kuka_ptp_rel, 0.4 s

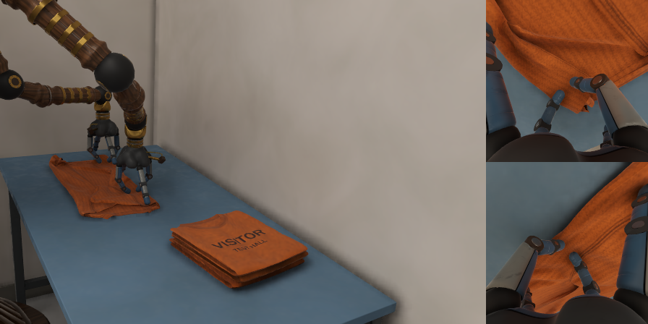R joints 46 54 -118 83 55 -59 -116, 590 -166 820, 2 9 -100, -98 17 0, 20, tips 0 -20 178, 144 0 160, 0 20 178, -146 0 157. L joints -42 23 58 73 -15 -87 -23, 650 189 834, -2 -9 -100, -99 17 0, 22, tips 0 21 179, 146 0 157, 0 -20 179, -146 0 157. Torso joints 614. Base. Camera -290 -1683 1489, 66 69 -30, 74 -67 7

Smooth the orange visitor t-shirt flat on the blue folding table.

R: PTP_REL {A1 0.01, A2 -0.01, A3 -0.01, A4 -0.14, A5 0.07, A6 0.07, A7 -0.14}
R: GRIP(26.1)
R: SET_thumb({thumb_x 0.0, thumb_y -0.9, thumb_z 1.6})
R: SET_middle({middle_x 0.0, middle_y 3.0, middle_z 1.4})
L: PTP_REL {A1 0.10, A2 0.07, A3 -0.05, A4 -0.31, A5 -0.06, A6 0.21, A7 0.04}
L: GRIP(22.7)
